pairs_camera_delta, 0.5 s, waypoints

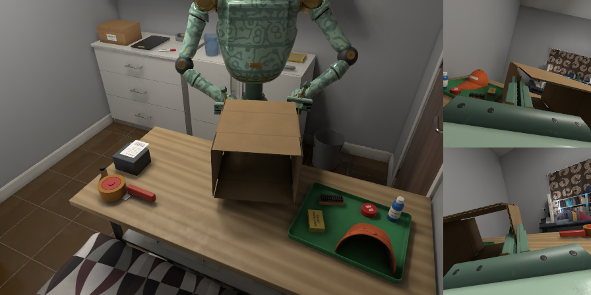R 11 -144 1386, -13 37 -92, -99 -5 12, 3. L 324 -160 1345, -24 38 -89, -97 -17 19, 3. Base. Camera 919, -2 -80 -60

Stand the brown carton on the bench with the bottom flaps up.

R: position x=+1 y=-1 z=-1 rotation rx=-0.7 ry=+0.1 rz=-0.5 grip=-3 | L: position x=-1 y=-2 z=-1 rotation rx=-0.4 ry=-0.6 rz=+1.0 grip=-3 | base forward=+0 left=+0 turn_left=+0.0
